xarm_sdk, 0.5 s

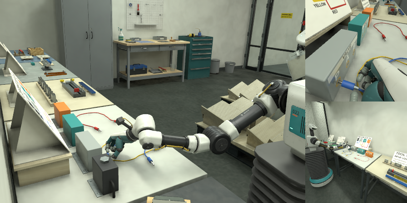R 744 -322 32, 51 11 -85, 21 -98 0, 12, tips 18 28 107, 18 66 108, 6 44 76, -10 40 66, -22 39 60. Base. Camera 903 671 612, -31 -90 -32, -95 32 3
arm.set_servo_cartesian([744.1, -322.0, 32.2, -179.7, -31.6, 11.8])
arm.set_gripper_position(105)
arm.move_thumb(17.5, 27.8, 106.9)
arm.move_index(17.6, 66.0, 107.6)
arm.move_middle(5.9, 43.5, 75.5)
arm.move_ring(-9.8, 40.1, 66.3)
arm.move_little(-21.6, 39.2, 59.6)
base.move(0.0, 0.0, 0.0)

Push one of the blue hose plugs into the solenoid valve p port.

arm.set_servo_cartesian([742.4, -322.8, 32.4, -179.8, -31.2, 12.1])
arm.set_gripper_position(63)
arm.move_thumb(17.5, 33.0, 105.8)
arm.move_index(17.6, 60.7, 107.6)
arm.move_middle(5.7, 43.5, 74.4)
arm.move_ring(-10.0, 40.0, 66.5)
arm.move_little(-21.4, 39.2, 59.7)
base.move(0.1, 0.0, 0.0)
